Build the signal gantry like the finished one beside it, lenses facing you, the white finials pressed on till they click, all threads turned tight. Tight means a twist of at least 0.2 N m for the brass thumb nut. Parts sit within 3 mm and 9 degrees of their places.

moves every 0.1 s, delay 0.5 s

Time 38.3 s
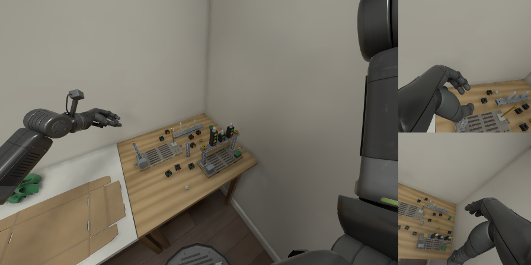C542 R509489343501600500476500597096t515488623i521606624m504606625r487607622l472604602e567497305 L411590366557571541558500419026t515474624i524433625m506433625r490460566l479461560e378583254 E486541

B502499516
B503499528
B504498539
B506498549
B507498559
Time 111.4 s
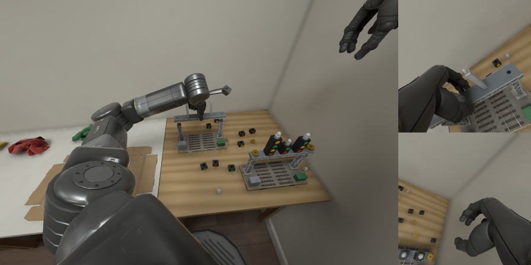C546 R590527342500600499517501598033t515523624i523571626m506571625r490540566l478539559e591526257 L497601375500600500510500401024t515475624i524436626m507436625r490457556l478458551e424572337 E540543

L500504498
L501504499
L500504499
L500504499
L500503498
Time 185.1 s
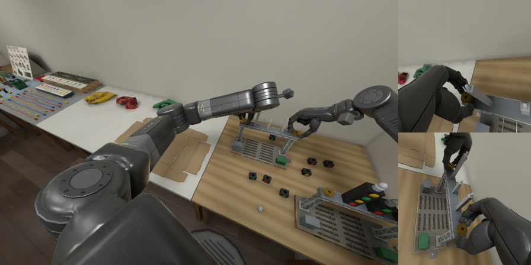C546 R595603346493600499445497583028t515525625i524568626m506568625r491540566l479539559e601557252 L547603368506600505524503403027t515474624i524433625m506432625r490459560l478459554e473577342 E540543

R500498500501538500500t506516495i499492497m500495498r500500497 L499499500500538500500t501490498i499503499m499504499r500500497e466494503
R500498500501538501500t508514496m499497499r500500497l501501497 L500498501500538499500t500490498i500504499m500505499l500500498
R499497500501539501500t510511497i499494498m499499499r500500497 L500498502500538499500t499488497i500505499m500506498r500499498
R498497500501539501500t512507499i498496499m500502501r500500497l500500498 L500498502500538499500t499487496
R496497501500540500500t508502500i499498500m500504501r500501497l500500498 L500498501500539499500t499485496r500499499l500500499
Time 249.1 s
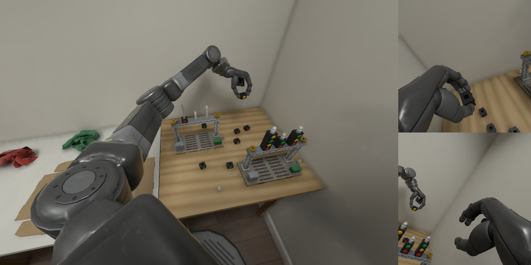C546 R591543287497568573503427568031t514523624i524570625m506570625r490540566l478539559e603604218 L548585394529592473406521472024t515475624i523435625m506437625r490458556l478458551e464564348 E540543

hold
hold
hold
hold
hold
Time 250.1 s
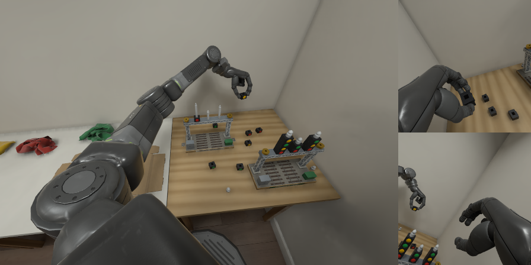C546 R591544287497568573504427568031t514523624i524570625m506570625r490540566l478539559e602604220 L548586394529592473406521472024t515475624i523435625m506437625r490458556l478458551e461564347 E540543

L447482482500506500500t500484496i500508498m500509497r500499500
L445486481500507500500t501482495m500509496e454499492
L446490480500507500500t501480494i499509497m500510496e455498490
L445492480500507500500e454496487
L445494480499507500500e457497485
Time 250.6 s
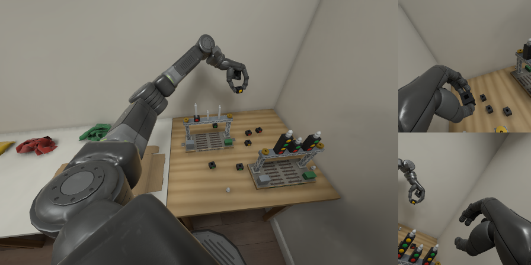C546 R591544287497568573504427568031t514523624i524570625m506570625r490540566l478539559e601604220 L539575391527592472405521476024t515475624i523435625m506437625r490458556l478458551e455561347 E540543

L446496480499507500500
L451499482500507500500
L465508487500506500500
L481516492500504500500
L493520496499503500500t501483495i499507498m499509496
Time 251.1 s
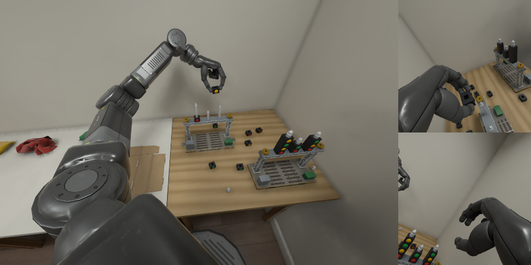C546 R591544287497568573504427568031t514523624i524570625m506570625r490540566l478539559e602604220 L511570381524592470403521487023t515474624i524435625m506437625r490457556l478458551e431560343 E540543

L498518499t501486497i499505499m500508497
L501510499
L500503499
hold
hold
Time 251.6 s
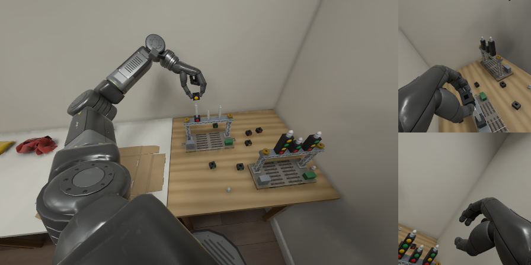C546 R591544287497568573504427568031t514523624i524570625m506570625r490540566l478539559e602604220 L493574375522592468402522496023t515474624i524435625m506437625r490457556l478458551e416559335 E540543

hold
L501499498500500501500
L502499498499499503500
L503501498499499503500
L502503498499499502500
L501505498
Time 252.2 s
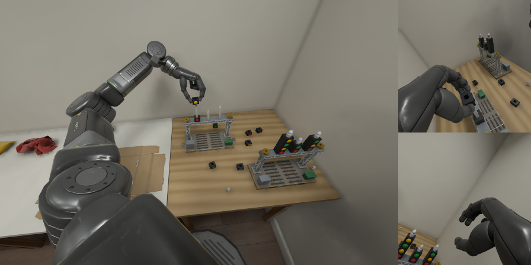C546 R591544287497568573504427568031t514523624i524570625m506570625r490540566l478539559e602604220 L493578375522592467402522497024t515475625i523435625m507437625r490457556l478458551e414560334 E540543

L500505499
L500505499
L500505499t502485496
L500505499i500506498m499508497
hold
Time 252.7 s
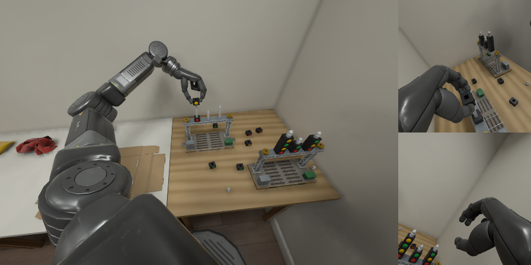C546 R591544287497568573504427568031t514523624i524570625m506570625r490540566l478539559e602604220 L493579375519592466402518495024t515475625i523435625m507437625r490457556l478458551e415560335 E540543

hold
hold
L500513498m499507497
L501527498
L501532499
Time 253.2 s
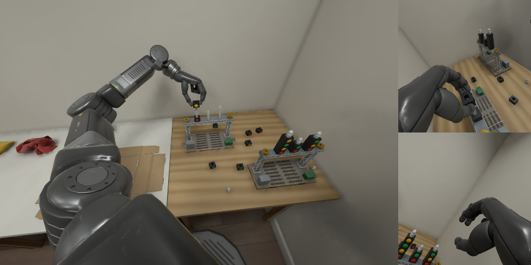C546 R591544287497568573504427568031t514523624i524570625m506570625r490540566l478539559e602604220 L493582375519592466402518495024t516475624i524435625m507437625r490457556l478458551e415561334 E540543

L500525499
L500519499
L500514499
L501508499
hold
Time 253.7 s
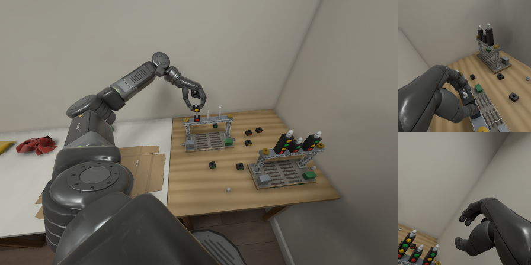C546 R591544287497568573504427568031t514523624i524570625m506570625r490540566l478539559e602604220 L493589375519592466402518495024t516475624i524435625m506437625r490457556l478458551e414562334 E540543

Lt501484496
Lt501482495i499507498m500508497
Lt501480495i499508498m500509497
L500500499t501490498i499504499m500505498
Lt500501500i500499500m499500500
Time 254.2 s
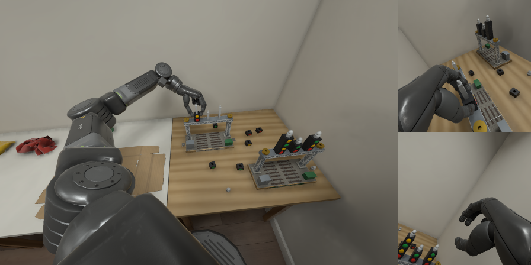C546 R591544287497568573504427568031t514523624i524570625m506570625r490540566l478539559e602604220 L493597375519592466402519495024t516475624i524435625m506437625r490457556l478458551e413564333 E540543

L499500499m500499500
Lt500502500i500498500m500498500
L499493498t500502500i500498500m500498500
L499482498t500503500i500497500m500497500
L500468499501496501500t500508500i500492500m500489500r500501502l500501503
L501456499501489503500t499509500i500490500m500487500r500502506e492483497
L505450501501484504500t499506500i500492500r500501505l501502506
L510447504501481504500r500501503l500501504
L520454510501480505500i500498500r500500502l500500503
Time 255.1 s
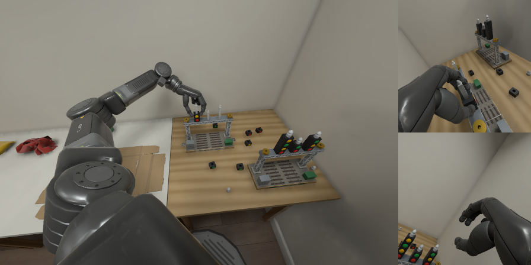C546 R591544287497568573504427568031t514523624i524570625m506570625r490540566l478539559e602604220 L493596375519592466402518495029t516477624i524432625m506434625r490457556l478458551e413564333 E540543

L532464517501480505500r500500502l500500502
L542475523500480505500r500500502
L546485524500481505500r500500502
L549491521501481505500r500500502l501500501
L551495516502480505500e541492515
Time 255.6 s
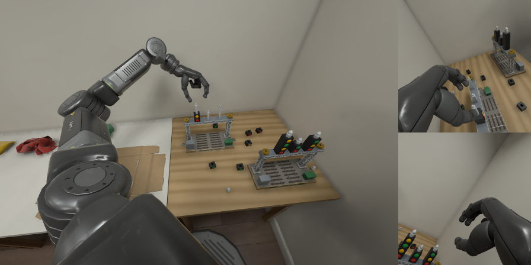C546 R591544287497568573504427568031t514523624i524570625m506570625r490540566l478539559e602604220 L495573377521594472405513473049t515486624i524422625m506421625r490459562l478460557e412558333 E540543

L553498511502480505500e543490513
L555500505502480505500r500501501l500501501e544491510
L556503499501480505500
L554507493501480505500
L552515489501480505500
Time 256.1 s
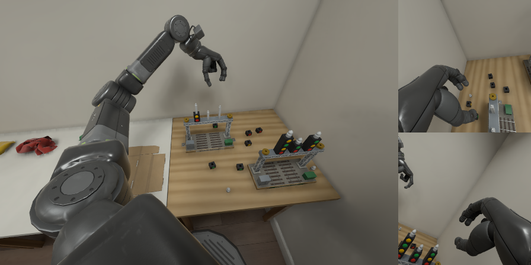C546 R591544287497568573504427569031t514523624i524570625m506570625r490540566l478539559e602604220 L517564388521596479419505442050t515486624i524421625m506421625r490459565l478460559e430556343 E540543

L548524486502480504500
L539533487502480505500
L530542489501480505500
L522548492501480505500e529513495
L516552494501480504500e525517494
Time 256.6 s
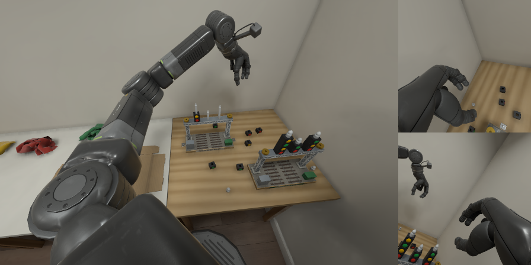C546 R591544287497568573504427568031t514523624i524570625m506570625r490540566l478539559e602604220 L544566390517598488443500417050t515486624i524421625m506421625r490460566l478461560e453552348 E540543

L510552495501480504500e525517494
L507555496501480505500
L505554497501480505500
L504553498501480505500
L502551498501481505500
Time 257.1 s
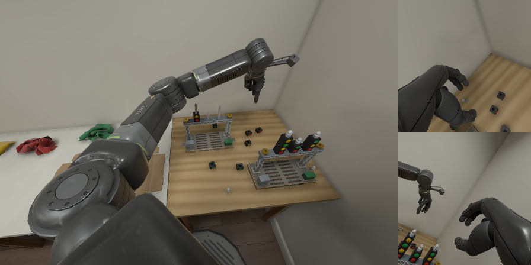C546 R591544287497568573504427568031t514523624i524570625m506570625r490540566l478539559e601604220 L561586385512599495475498403050t515486624i524421625m506421625r490460566l478461560e472556347 E540543

L501545499501484504500
L500537499501487503500
L499530499501492502500
L499519499501496501500
L498509500
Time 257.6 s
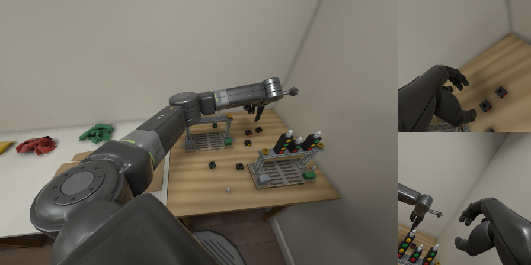C546 R591544287497568573504427568031t514523624i524570625m506570625r490540566l478539559e602603220 L564614384504600499511499401050t515486624i524421625m506421625r490460566l478461560e485566342 E540543

L499501500500500500500
hold
hold
L500507499t500497500i500503500m501503500e501500498
L500515498500501500500t500495500i500505500m501505500
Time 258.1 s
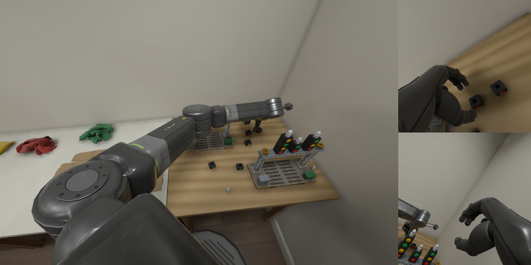C546 R591544287497568573504427568031t514523624i524570625m506570625r490540566l478539559e602603220 L564630384500600501527501404050t515486624i524421625m506421625r490460566l478461560e494574336 E540543

L499520498t500495500m500505500
L499519499500501500500t500495500i500505500m500505500
L499515499t500496500i500504500m500505500
L499509500t500496500i500504500m500505500
L499504499t500496500i500504500m500505500
Lt500496500i500504500m500505500
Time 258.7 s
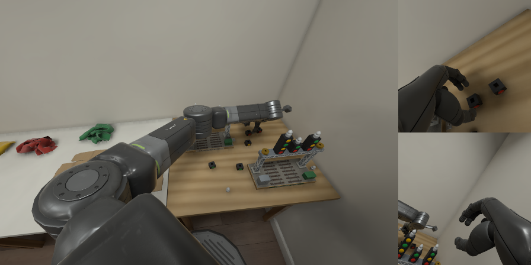C546 R591544287497568573504427568031t514523624i524570625m506570625r490540566l478539559e601604220 L564633384500600500526501404045t515484624i524423625m507424625r490460566l478461560e495575335 E540543

L499499499t500495500i500504500m500505500
Lt500495500i500504500m500505500
Lt500498500i500504500m500503500
Lt500500499i500504500m500500499
Lt500494499i499501500m500503499
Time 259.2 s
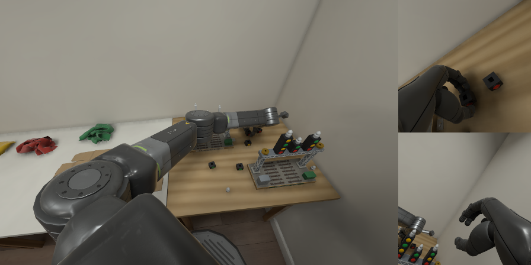C546 R591544287497568573504427568031t514523624i524570625m506570625r490540566l478539559e601604220 L564641384500600500526501403032t515477625i524430625m506431625r490460566l478461560e496578333 E540543

Lt501485497i499503499m500507498r500500498l501499498
Lt502478494i498507497m499510496r500500497
Lt502479493i499509497m499511495r500500497l501500497
Lt501479493i499510497m499512495r500500497l501500497
L498499500r500500497
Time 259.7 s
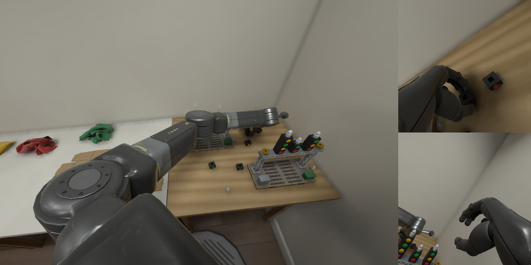C546 R591544287497568573504427568031t514523624i524570625m506570625r490540566l478539559e601604220 L564641384500600500526501403025t515475625i524435625m506435626r490460566l478461560e496578333 E540543

Lr500500497l500500498
Lr500500497l500500498
hold
Lr500499497l500499498
hold
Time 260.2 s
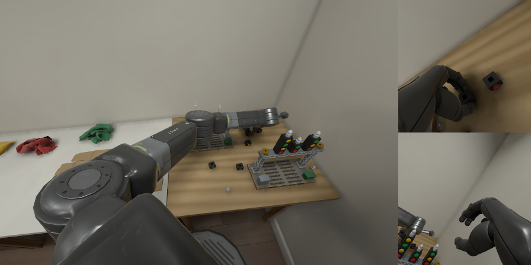C546 R591544287497568573504427568031t514523624i524570625m506570625r490540566l478539559e601604220 L564641384500600500526501403021t516472624i524435625m506436625r490460562l479461557e496578333 E540543

L499492500
L499480500r499499499l500499499
L496466502500501500500
L491456504500502500500
L486448506500502500500r500498499l500499499e480476516
L483445507500503500500e478474516
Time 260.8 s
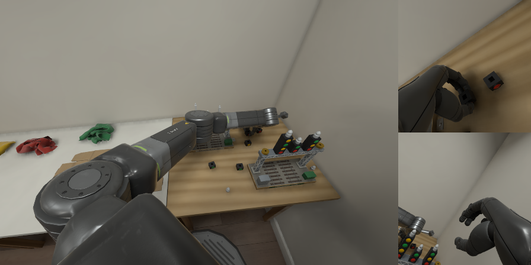C546 R591544287497568573504427568031t514523624i524570625m506570625r490540566l478539559e601604220 L564641384500600500526501403021t516472624i524435625m506436625r490459558l479460553e496578334 E540543

L481444508500503500500e478474514
L480445509499503500500e479475512
L478445510499503500500e479475510
L476445511500503500500e479475509
L473446512500503500500
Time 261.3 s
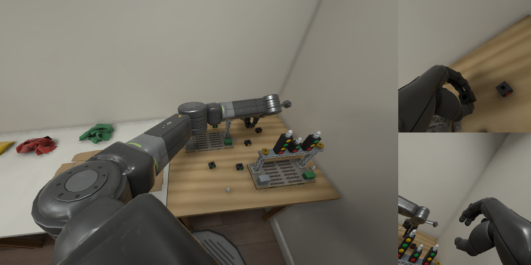C546 R591544287496568573504427568031t514523624i524570625m506570625r490540566l478539559e601604220 L561624386500600501524501403021t516472624i524435625m506436625r490458556l478459552e490571339 E540543

L470449512500503500500
L465455512500503500500
L459461513500503500500
L452472507500503501500
L448484495500503501500e448496501
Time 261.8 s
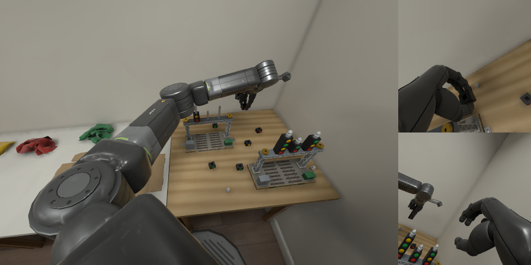C546 R591544287497568573504427568031t514523624i524570625m506570625r490540566l478539559e601604220 L550596391500600501518500402021t516472624i524435625m506436625r490457556l478458551e478558345 E540543

L448494480500503500500
L452499466500503500500
L461505458499503500500
L468511456499503501500
L477519464499503501500
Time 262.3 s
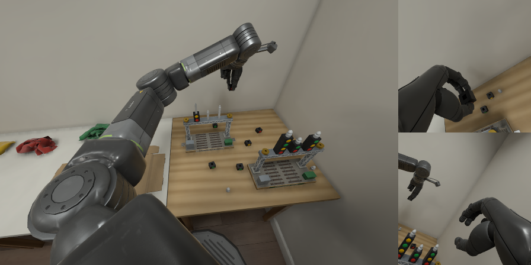C546 R591544287496568573504427568031t514523624i524570625m506570625r490540566l478539559e602604220 L531575397500600501513501401021t516472624i524435625m506436625r490457556l478458551e462550348 E540543

L488527479
L497529492499501500500
L501525497e494505498
L501516499
Lt500479494m500511496
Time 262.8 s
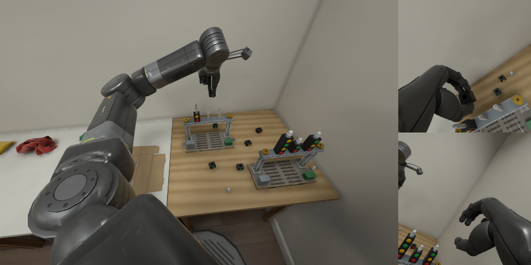C546 R591544287497568573504427568031t514523624i524570625m506570625r490540566l478539559e602604220 L509575381500600501507501400021t516472624i524435625m506436625r490457556l478458551e437553345 E540543

hold
hold
hold
hold
hold
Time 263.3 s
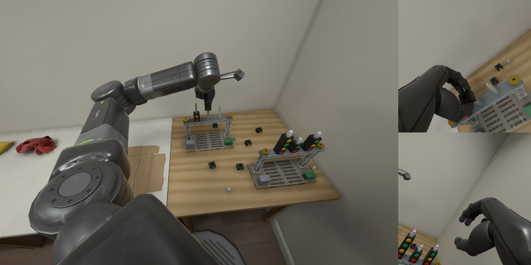C546 R591544287497568573504427569031t514523624i524570625m506570625r490540566l478539559e602604220 L506588376500600500505500400021t516472624i524435625m506436625r490457556l478458551e430556343 E540543

L501499498
hold
hold
hold
L500499499
L500500499500498501500t503479494
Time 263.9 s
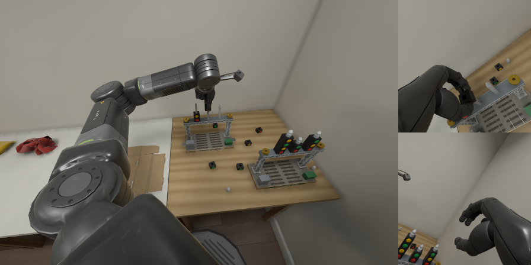C546 R591544287497568573504427568031t514523624i524570625m506570625r490540566l478539559e602604220 L506588376500600500505500400021t514472624i524436625m507436626r490457556l478458551e430556343 E540543

L500502499499497501500
L501504499
L500505499
L500505499
L500504499
L500504498
L500504498
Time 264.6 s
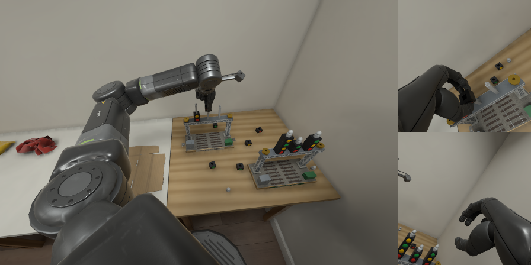C546 R591543287497568573504427568031t514523624i524570625m506570625r490540566l478539559e602604220 L506589376499600500508500400021t515472625i524436625m507436626r490457556l478458551e431556343 E540543

L500503499
hold
hold
L500500499
L500507499
